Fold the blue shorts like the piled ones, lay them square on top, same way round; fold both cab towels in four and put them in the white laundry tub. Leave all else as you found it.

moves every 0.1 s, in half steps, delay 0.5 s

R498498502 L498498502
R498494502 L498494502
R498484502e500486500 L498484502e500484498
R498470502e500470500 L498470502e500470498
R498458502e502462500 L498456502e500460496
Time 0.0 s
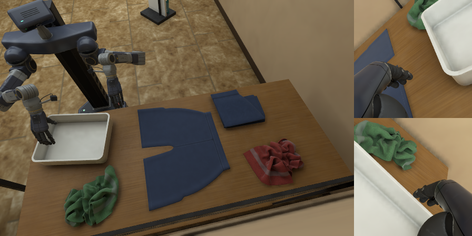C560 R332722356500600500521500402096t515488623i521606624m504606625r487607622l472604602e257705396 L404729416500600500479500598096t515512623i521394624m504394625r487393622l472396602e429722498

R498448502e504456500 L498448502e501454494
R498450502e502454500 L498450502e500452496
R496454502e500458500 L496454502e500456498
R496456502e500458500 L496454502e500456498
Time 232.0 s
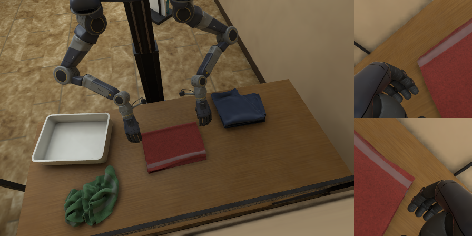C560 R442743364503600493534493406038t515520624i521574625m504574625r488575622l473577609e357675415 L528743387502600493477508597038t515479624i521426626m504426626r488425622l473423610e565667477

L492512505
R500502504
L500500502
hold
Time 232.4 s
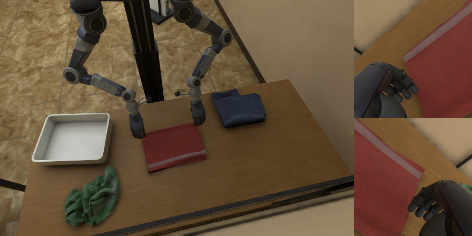C560 R445751372503600492528491404039t515520624i521574625m504574625r488574622l473577609e362683424 L522751392501600491479509597039t515481624i521426626m504426626r488425622l473423610e559674482

R500506502 L500506502
R498520502 L500520502
R498528502 L500530502
R498530500 L498530502
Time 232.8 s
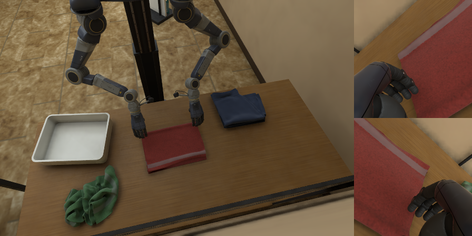C560 R446754374503600491528491404039t515520624i521574625m504574625r488574622l473577609e364685425 L521754392501600491479509597039t515481624i521426626m504426626r488425622l473423610e557676483

R500526502 L498524502
R500516502 L500516502
R500508502 L500510502
R498506502 L500506502
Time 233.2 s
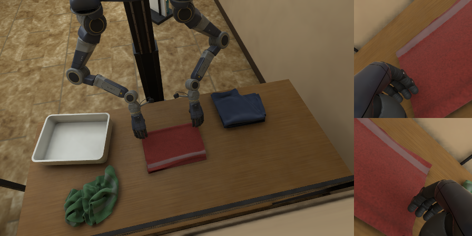C560 R446758374503600492528491404039t515520624i521574625m504574625r488574622l473577609e364685426 L521757392501600491479509597039t515481624i521426626m504426626r488425622l473423610e556677483

R498508502 L500506502
R500508502 L498508502
R500506500 L498506502
hold
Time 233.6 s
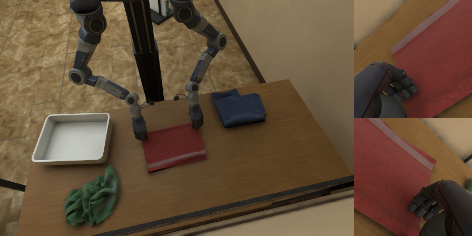C560 R446763374503600492528491404039t515520624i521574625m504574625r488574622l473577609e366687427 L521762392501600491479509597039t515481624i521426626m504426626r488425622l473423610e554679483

hold
R500502500t500503500i500496500m500497500r500495500l500495500 L500502498t500495500i500505500m500505500r500504500l500503500
R500504498t500504500i500495500m500496500l500494500 L500504496m500506500r500505500
R500502496m500496500r500494500l500494500 L500502496t500495500i500505500m500506500r500505500l500503500
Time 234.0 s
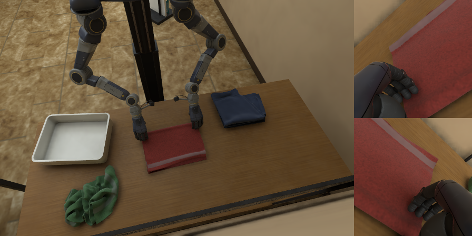C560 R446764374503600491528491404039t515520624i521574625m504574625r488574622l473577609e367687427 L521764392501600491479509597039t515481624i521426626m504426626r488425622l473423610e552680483

R500502496t500503500i500495500m500496500r500494500l500495500 L500502498t500495500i500506500m500506500r500505500l500504500
R500502498t500503500i500495500m500496500r500494500l500495500 L500502498t500495500i500506500m500506500r500505500l500504500
R500502498t500503500i500495500m500496501r500494500l500495500 L500502498t500495500i500506500m500506500r500505500l500504500
R500502498t500504500i500495500r500494500l500495500 L500502498t500495500i500507500m500506500r500505500l500505500
R500502498i500494500m500496500r500494500l500495500 L500502498t500496500i500507500m500506500r500505500l500505500
